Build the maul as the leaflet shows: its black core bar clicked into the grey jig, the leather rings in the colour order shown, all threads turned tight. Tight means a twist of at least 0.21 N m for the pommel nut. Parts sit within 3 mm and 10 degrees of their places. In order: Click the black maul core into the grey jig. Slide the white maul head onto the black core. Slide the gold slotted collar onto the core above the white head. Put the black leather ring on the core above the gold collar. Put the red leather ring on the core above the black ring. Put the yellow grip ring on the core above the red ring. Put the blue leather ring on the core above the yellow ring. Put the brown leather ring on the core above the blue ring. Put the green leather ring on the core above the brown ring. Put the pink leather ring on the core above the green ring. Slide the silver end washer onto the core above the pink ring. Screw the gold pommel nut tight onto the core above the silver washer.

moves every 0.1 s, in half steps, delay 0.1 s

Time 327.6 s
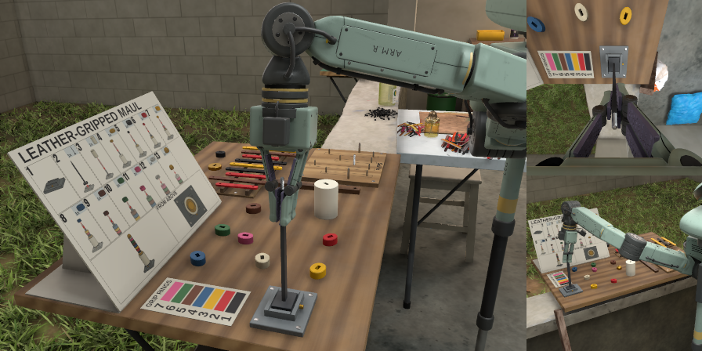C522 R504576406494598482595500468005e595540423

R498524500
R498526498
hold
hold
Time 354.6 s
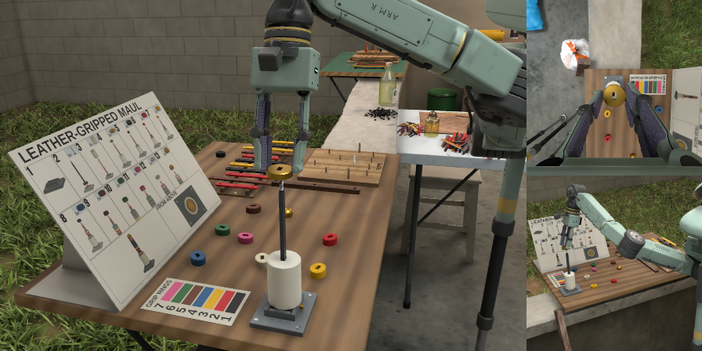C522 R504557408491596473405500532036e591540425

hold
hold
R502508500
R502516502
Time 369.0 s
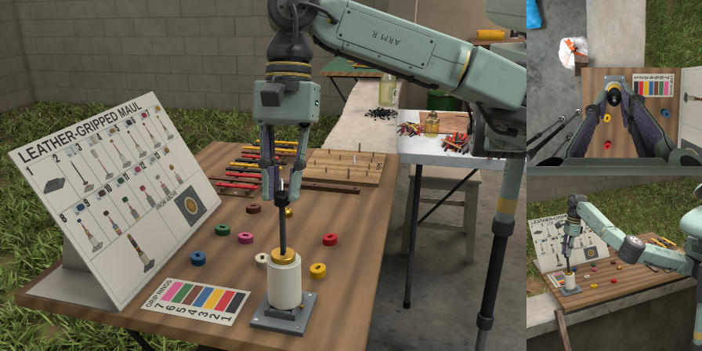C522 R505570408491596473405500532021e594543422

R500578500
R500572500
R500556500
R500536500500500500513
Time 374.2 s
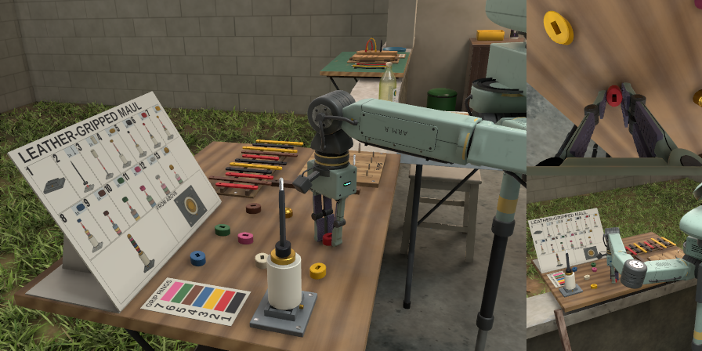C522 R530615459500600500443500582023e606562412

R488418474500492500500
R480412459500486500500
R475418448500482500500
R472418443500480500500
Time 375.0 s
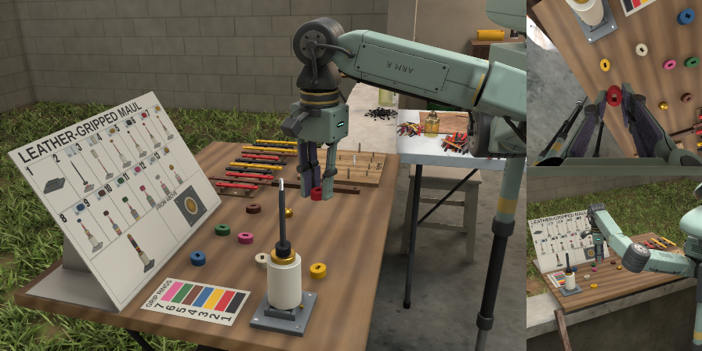C522 R521582441500600501426500568023e604546417

R472420441500480500500
R470422441498478502500
R470428439498478502500
R469446437498478500500
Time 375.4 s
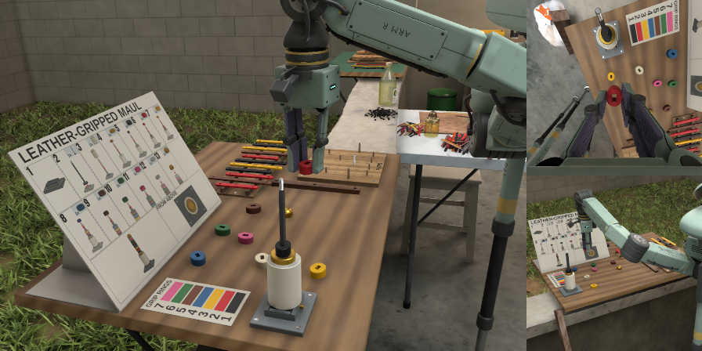C522 R515564429500600501417499555023e598539423

R467468433498476500500
R467486433498476500500
R469498437498478502500
R475508452496484501500
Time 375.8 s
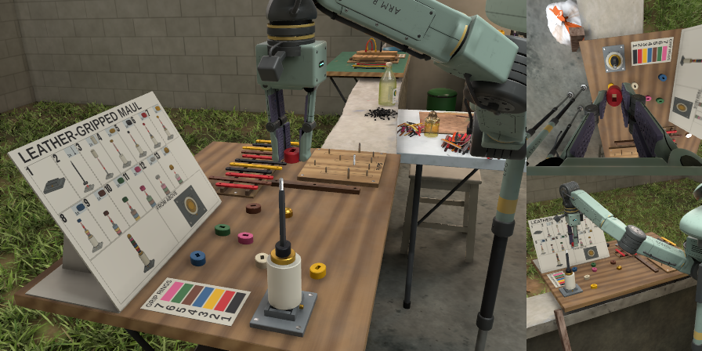C522 R509556415500600502408500540023e587535430

R483514467496488499500
R491512480
hold
hold
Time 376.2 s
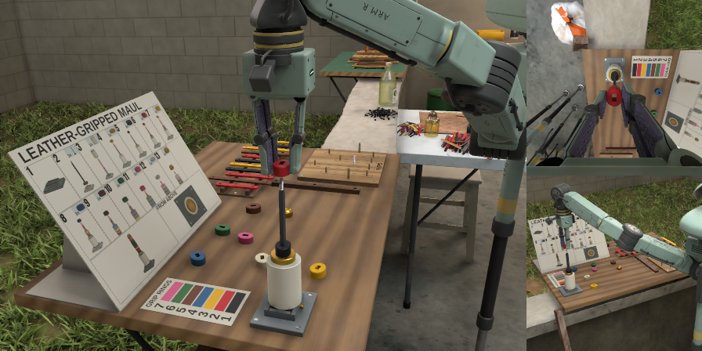C522 R505557407500600500405500532023e581537433

hold
R498510502
R498518502
R500522500
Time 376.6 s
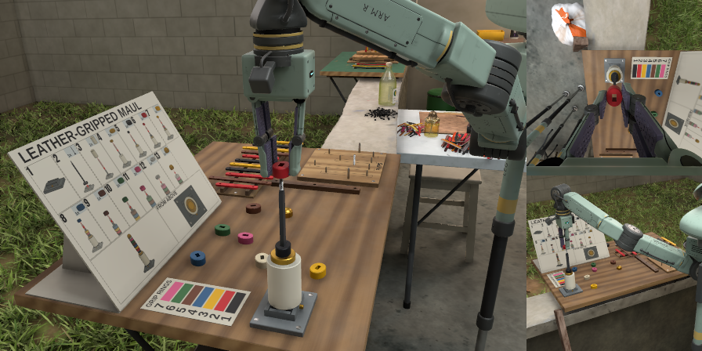C522 R505558407500600500405500532023e582537432

R500522500
R500522500
R500520500
R500512500
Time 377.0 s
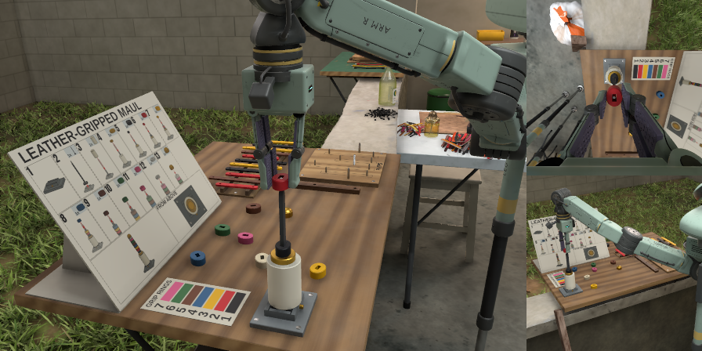C522 R504563407500600500405500532023e584539430

hold
hold
hold
R500516500
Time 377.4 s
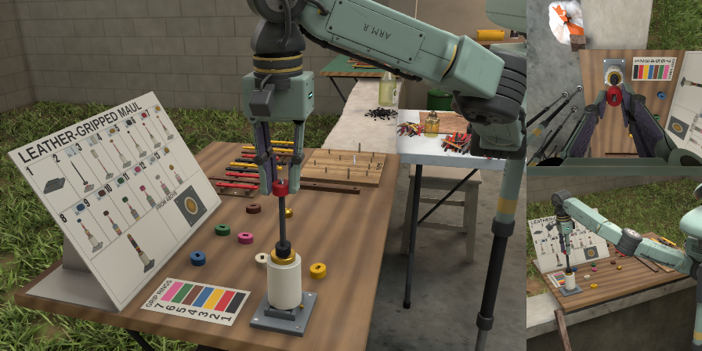C522 R505564407500600500405500532023e584540429

R500536500
R500556498
R500566498
R500566500
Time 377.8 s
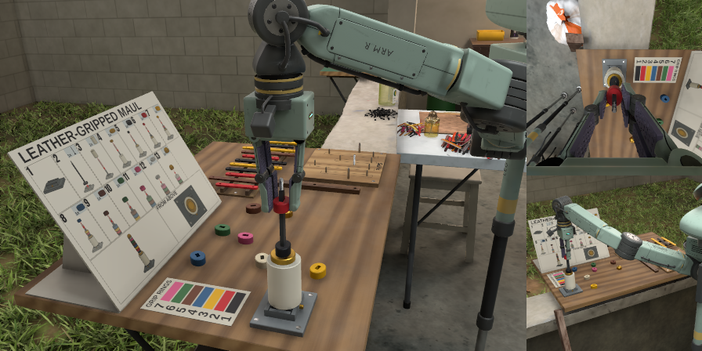C522 R505573407500600500405500532023e587543426

R500560500
R500546500
R500530500502500502514
R500514500
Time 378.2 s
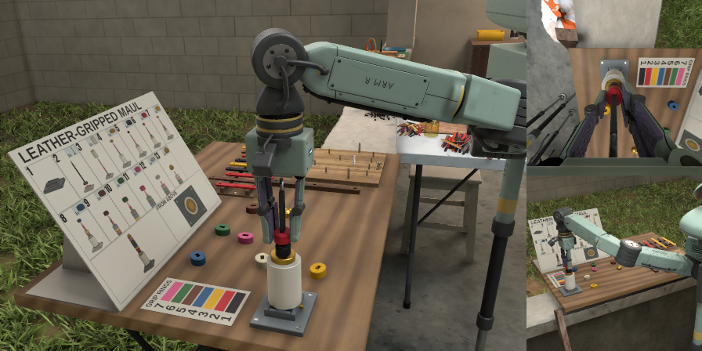C522 R505584407500600500405500532023e590548422

hold
hold
hold
hold
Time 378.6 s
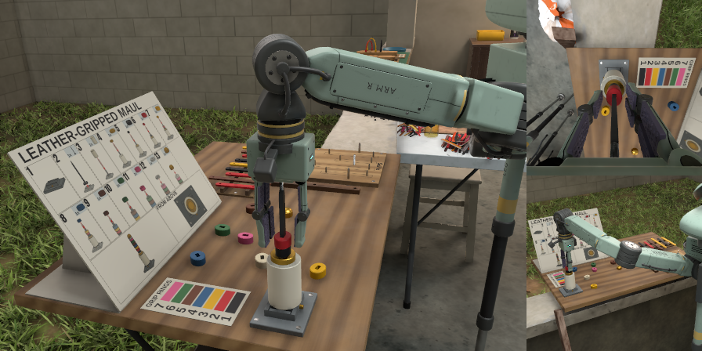C522 R505586407499600500405499532037e591549421

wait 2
R505498519
R514498542500500500507
R526496569498504500500
R536500584498510498506
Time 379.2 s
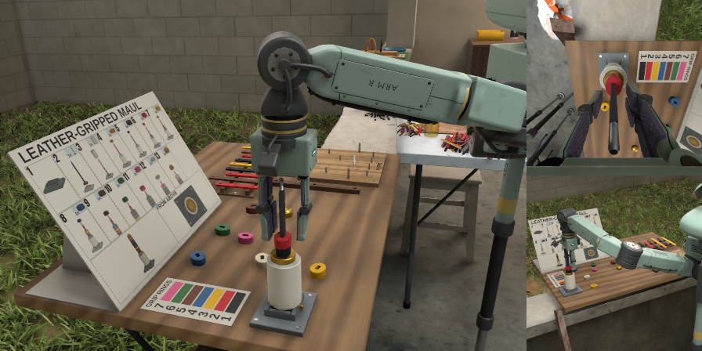C522 R507585413499600500405499532038e593549420

R544522575500524498500
R548550560502538498500
R544574543502540498500
R534586529502532498500
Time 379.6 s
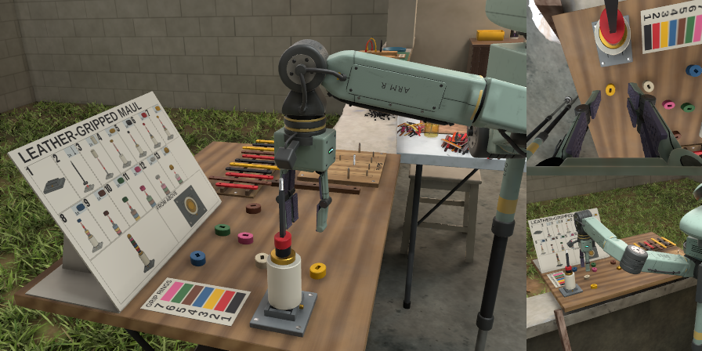C522 R516592428500600499414500550043e602550416

R522576517502522498500
R512552512502514500500
R507524505
R504510503
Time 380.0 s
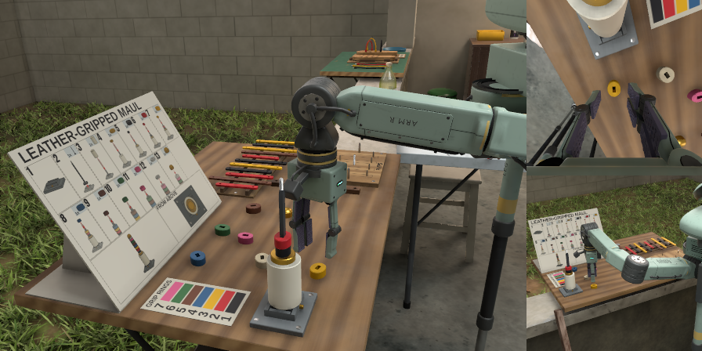C522 R520606432500600500422500562043e607557413

hold
hold
hold
R500510502500498500500
R502524502500496500500
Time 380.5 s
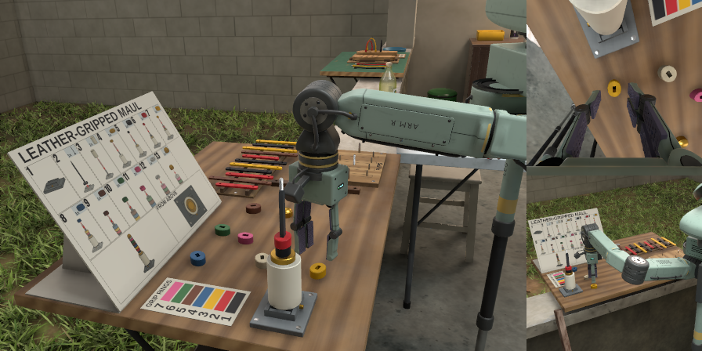C522 R520606432500600500422500562043e608558412

R502536500500494500500
R500540500500494500500
R500536500
R500528500
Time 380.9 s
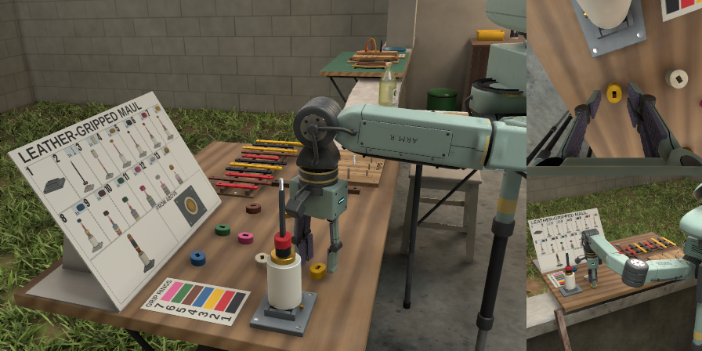C522 R520614432500600500419500559043e608561412

R500514500
hold
R500500500
R500500500500500500472
hold
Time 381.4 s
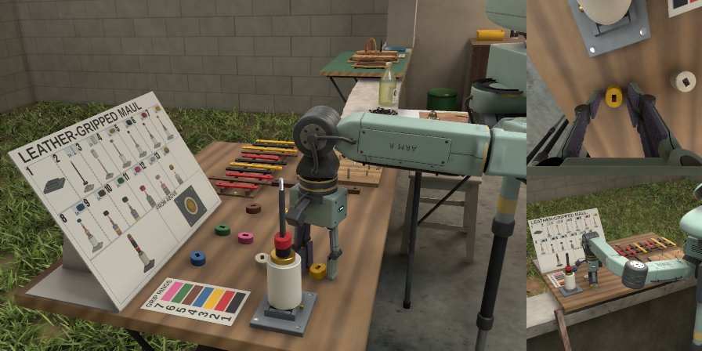C522 R520617432500600500419500559043e608562411

hold
hold
hold
hold
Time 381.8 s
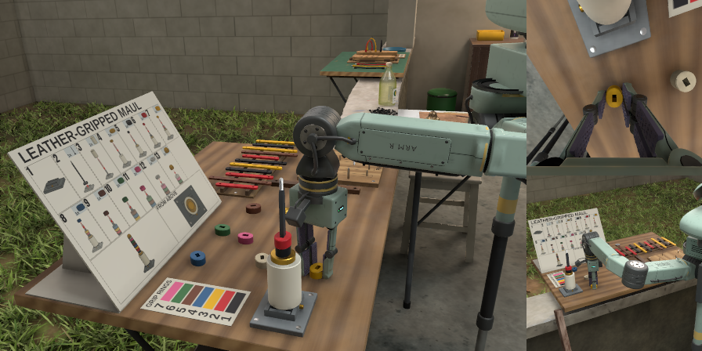C522 R520617432500600500419500559026e608562411

hold
hold
hold
hold
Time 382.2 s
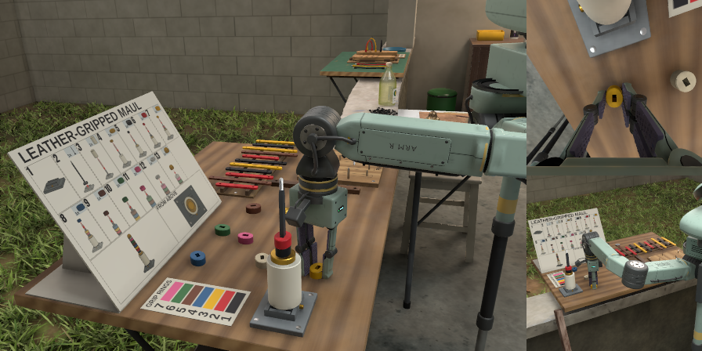C522 R520617432500600500419500559025e608562411

R500478500
R500454498
R497426493500498500500
R492406489500496500500
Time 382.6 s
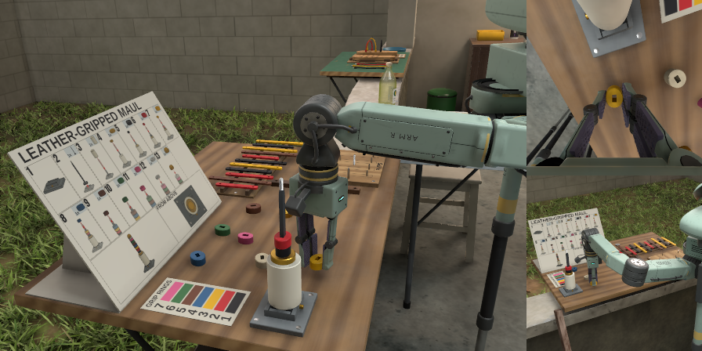C522 R520610432500600500419500559025e608560412

R486394482500492500500
R483394475500492498500
R482392473498492498500
R482394473498490500500
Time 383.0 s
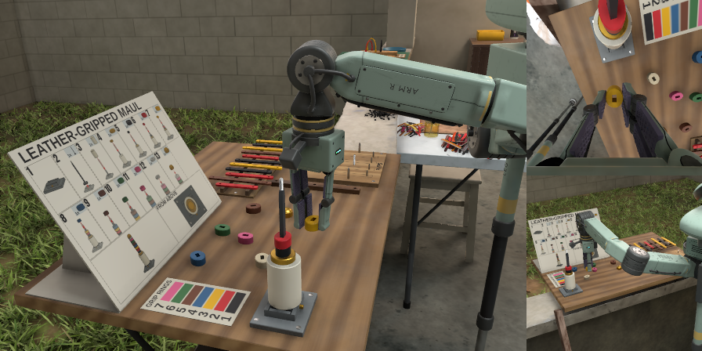C522 R518588427500600501416500555025e605550416

R482392473500490502500
R482396473500490500500
R477404466498488500500
R472420457498486500500
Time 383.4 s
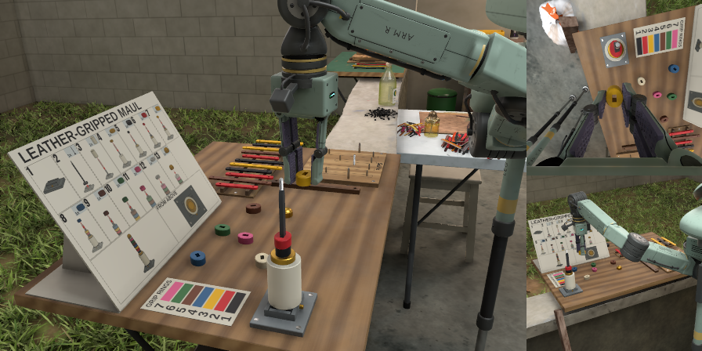C522 R514565421500600501412500548025e598539422

R467452447498482500500
R462480440498480500500
R467504447498482500500
R475514462498486502500
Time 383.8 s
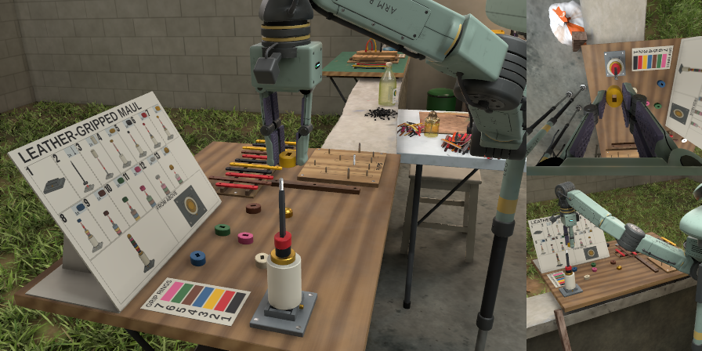C522 R507556410501600501407500537025e585535431

R487512480
R495506491498498500500
hold
hold
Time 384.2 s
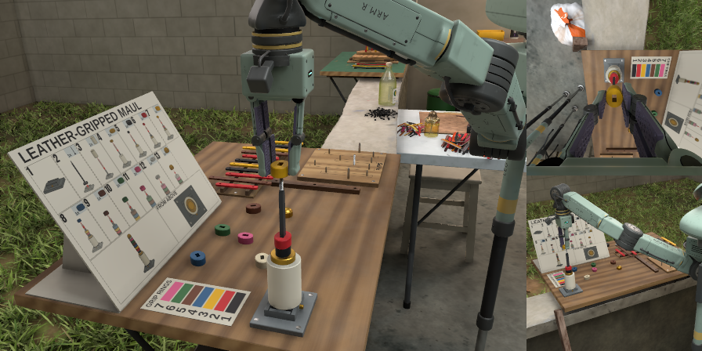C522 R504557407500600500405500533025e581536433

hold
hold
R502510500
R502518500
R500522498
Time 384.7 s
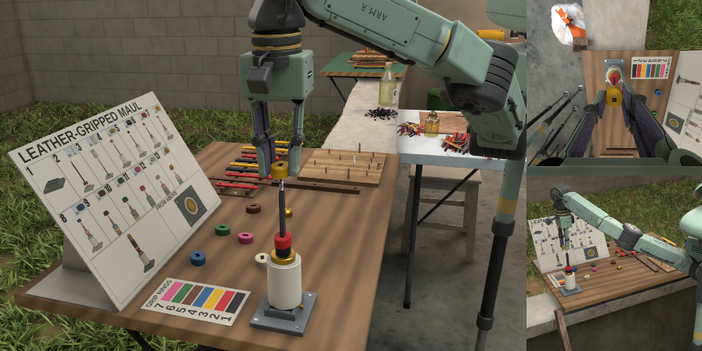C522 R504558407500600500405500532025e581536433

R500520500
R500522500500500502500
R500520500
R500512500
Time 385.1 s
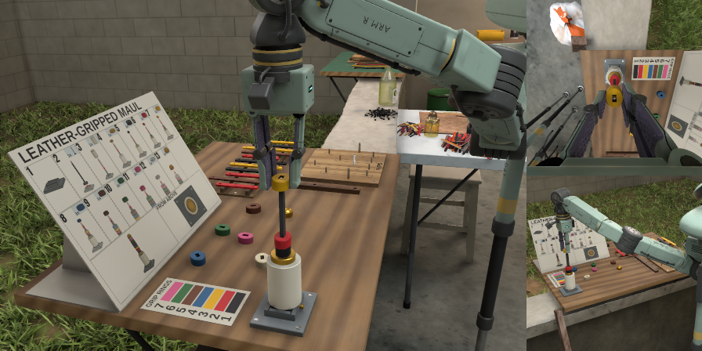C522 R505563407500600500405500533025e584538430

hold
hold
R500514500
R500530500
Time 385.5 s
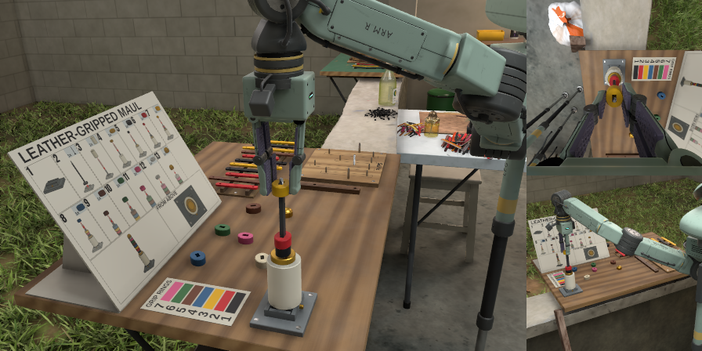C522 R505564407500600500405500533025e585539429

R500546498
R500556498
R500554498
R500548498
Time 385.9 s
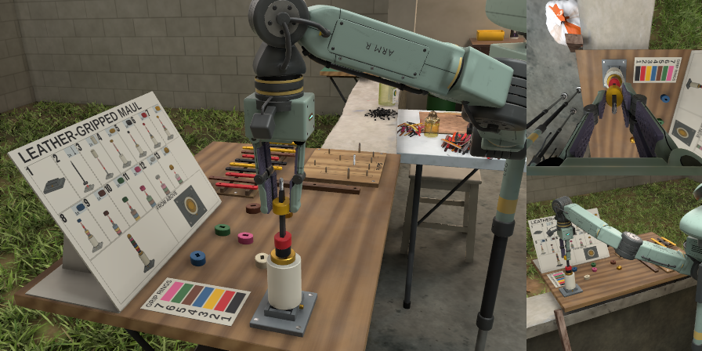C522 R505573407500600500405500533025e588543425

R500536498
R498526498500500500514
R500512500
R500504500
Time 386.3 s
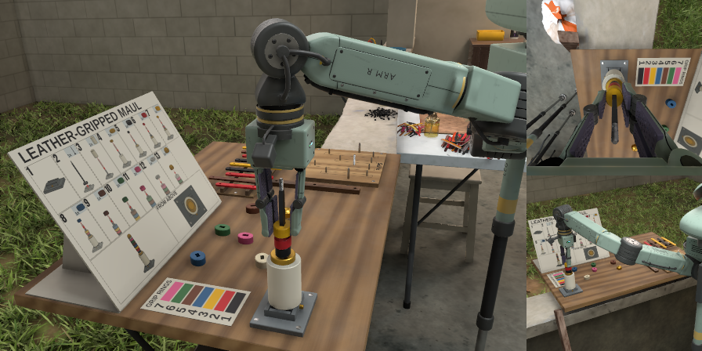C522 R505581407500600500405500533025e590546422

hold
hold
hold
hold
hold
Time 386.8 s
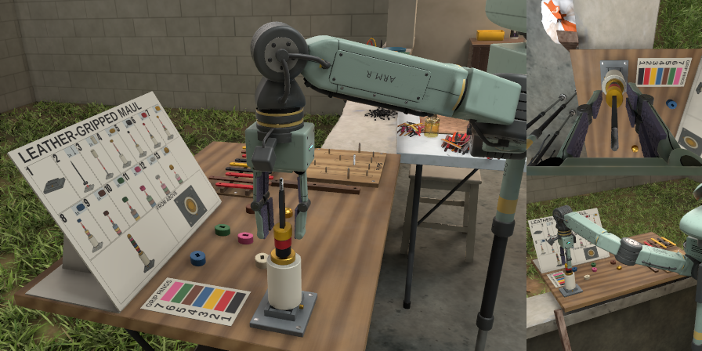C522 R505582407500600500405500533039e590547422

R506500517500500500503
R511498536500500500506
R515498561500498500500
R511502574500492500500
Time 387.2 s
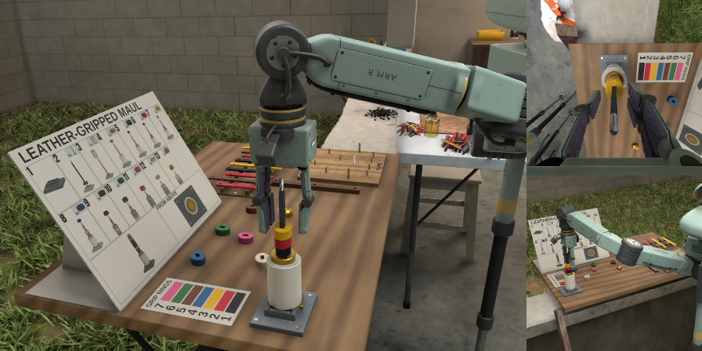C522 R506582412500600500405500532045e592546422

R485518575500482500500
R452532568502470498500
R429542556502462498500
R422544547500458500500
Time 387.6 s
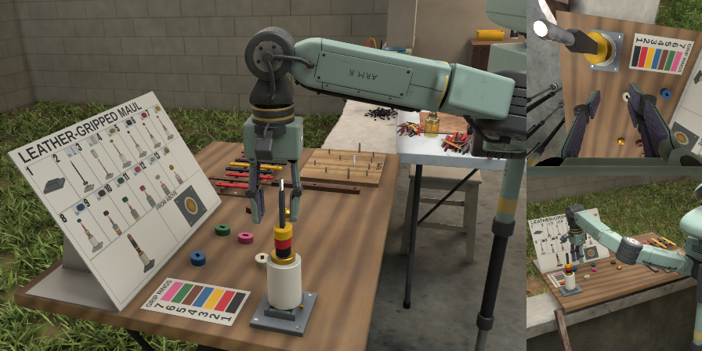C522 R500586427500600500401500516045e590546423

R423544541500458502500
R419544543500458502500
R419546541500460500500
R421544541500460500497
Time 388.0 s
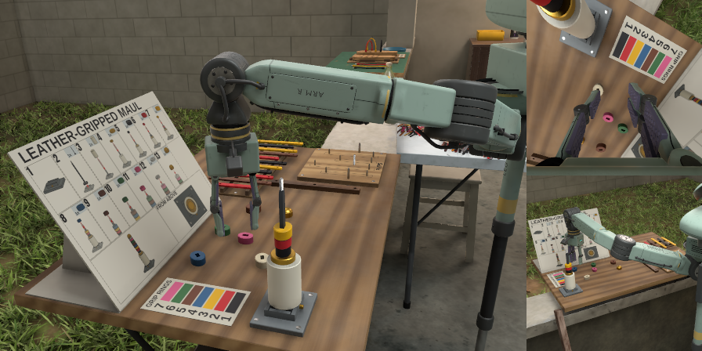C522 R484596436501600500401501486045e574549430

R425542540500460502500
R430538536498464502500
R445530528498472502500
R463522519500480502500
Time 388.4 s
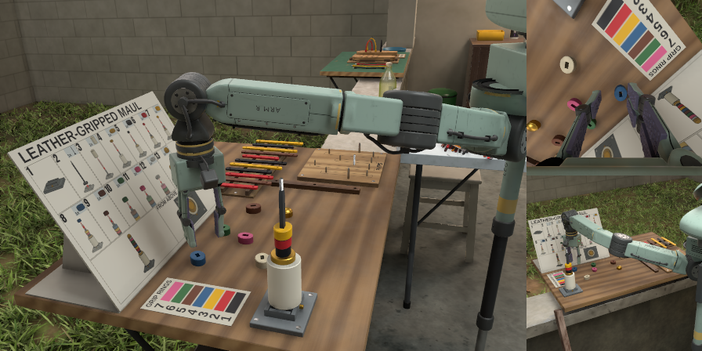C522 R469604444501600500409501459042e559555442

R483510508
R494504501500498502500
hold
hold
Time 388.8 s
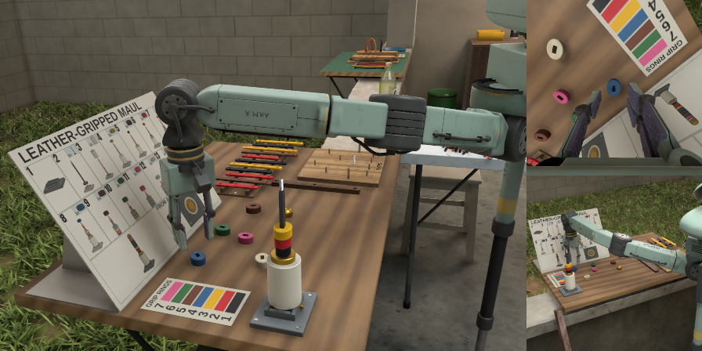C522 R465606446500600500411500454042e554557447

hold
R500512500
R500524500
R500536500500502500500
R500538500
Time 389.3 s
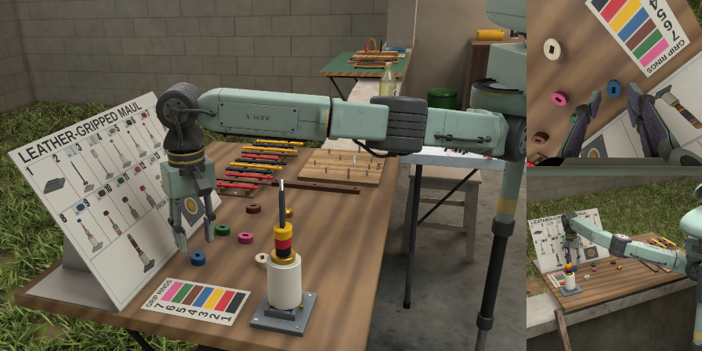C522 R465609446500600500411500454042e555558446

R500536500
R500528500
R500516500
hold
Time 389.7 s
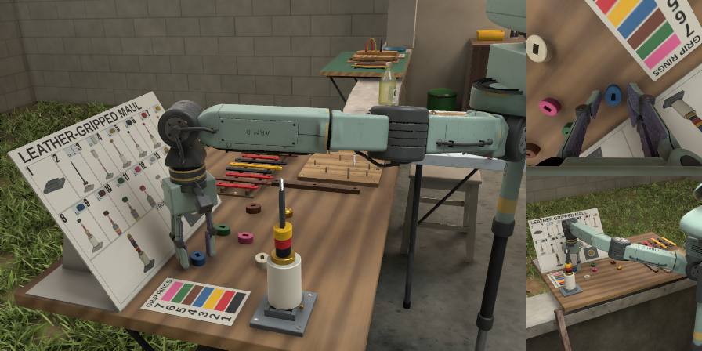C522 R465616446500600500411500455042e555561444

hold
R500500500500500500475
hold
hold
hold
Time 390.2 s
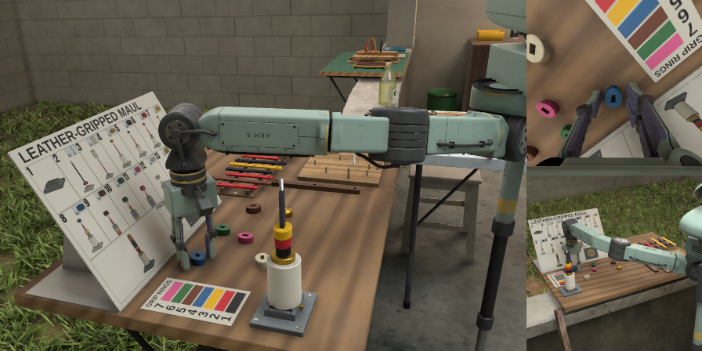C522 R465617446500600500411500455038e555562444

hold
hold
hold
hold
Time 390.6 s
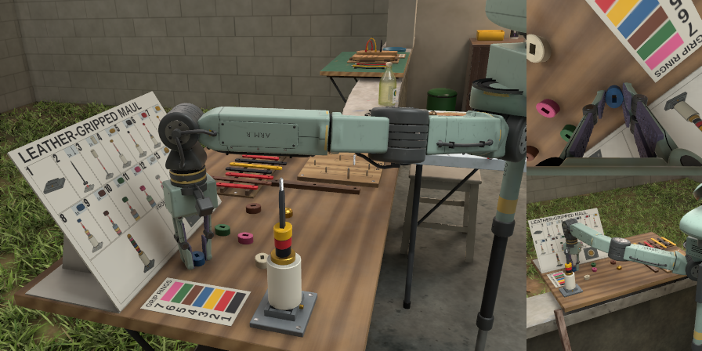C522 R465617446500600500411500455026e555562444

hold
hold
R500480498
R503460496500502500500
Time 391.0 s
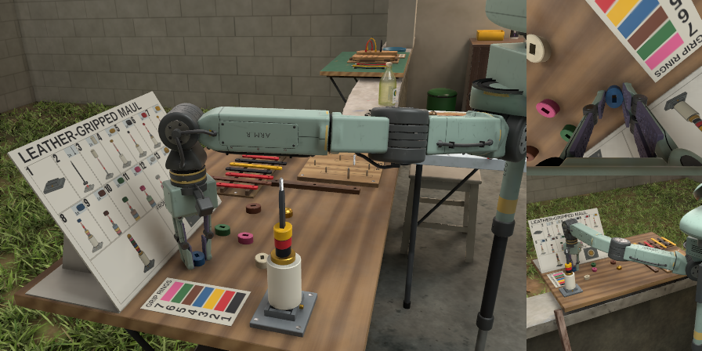C522 R465616446500600500411500455026e555562444

R509434491500506500500
R519418483500512500500
R531412470500518500500
R540416461500522500500
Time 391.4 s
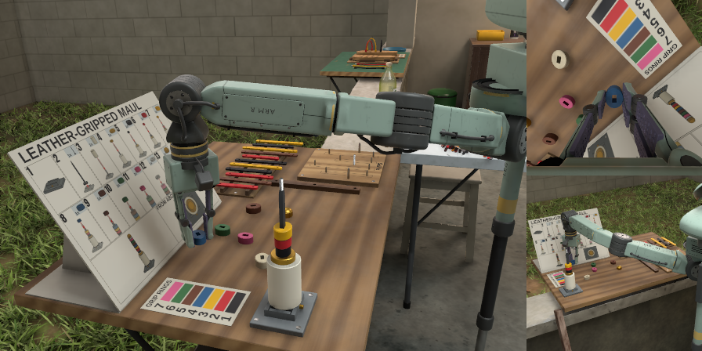C522 R468602443500600500408500461026e557556445

R543418458500524498500
R543420458500526498500
R545418456500526498500
R545420456500526500500
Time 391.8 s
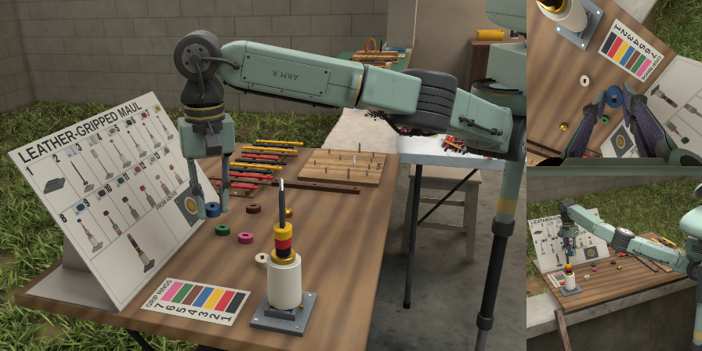C522 R477584434500600500402500478026e563547441

R545418458500526500500
R543420458500526498500
R545420456500526498500
R547428456500526500500
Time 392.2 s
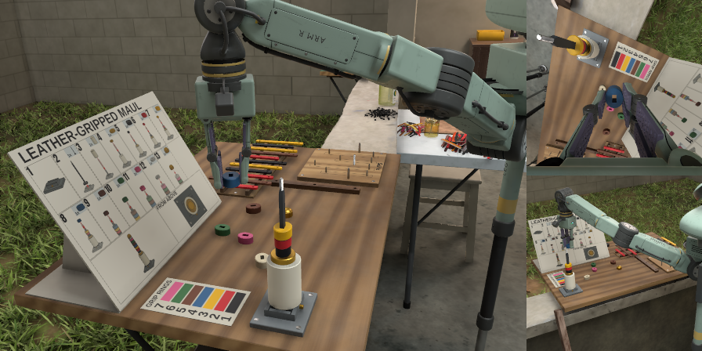C522 R487566424500600500400500497026e568540441

R550446451498528500500
R550468449498530498500
R550484449500530498500
R547498454500528500500
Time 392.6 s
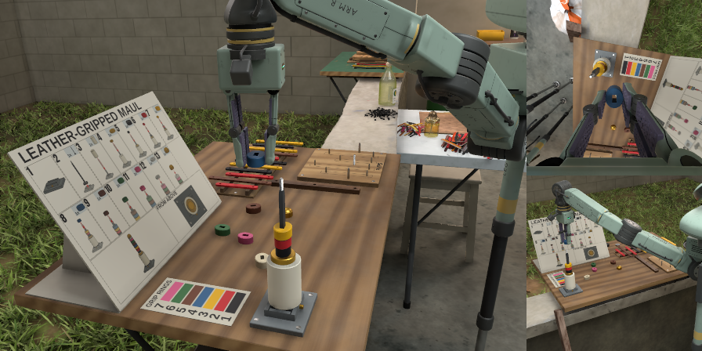C522 R497556414500600500402500519026e573535440

R538506463500522500500
R526512473500514500500
R512510488500508498500
R505504497
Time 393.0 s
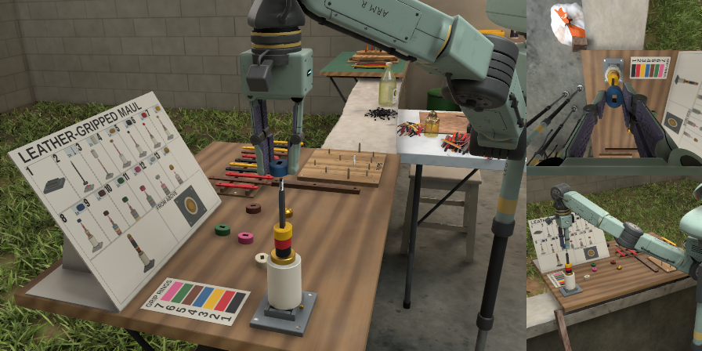C522 R504558407500600500405500533026e581535434

R500500500500500500500
hold
R500502500
R500508500
